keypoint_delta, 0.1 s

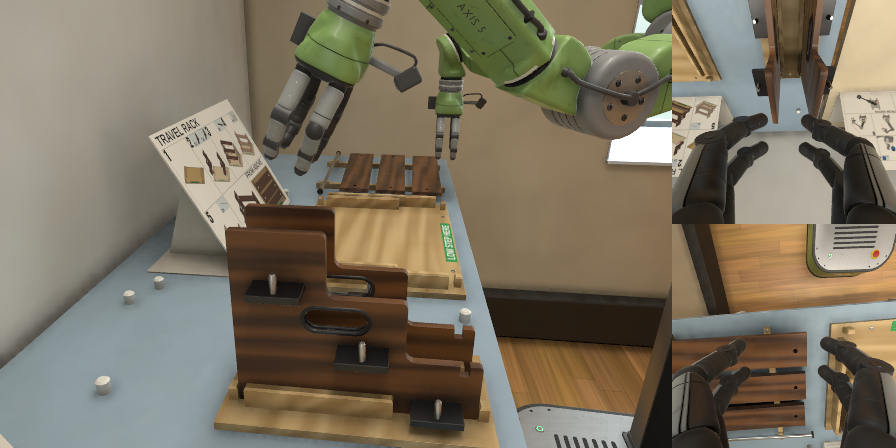R 287 326 1313, 0 100 0, -18 0 -98, 82, tips 18 -49 147, 18 49 147, -18 49 147, -18 -49 147. L -46 139 562, -41 91 7, -19 -1 -98, 36, tips 18 26 147, 18 -26 147, -18 -26 147, -18 26 147. Base. Camera 458, 0 38 93, 100 0 0

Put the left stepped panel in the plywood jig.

R500499499501501504499501495t500500500i500500500m500500500r500499500 L500501498500499506499499497t500500500i500500500m500500500r500500500 B507464519
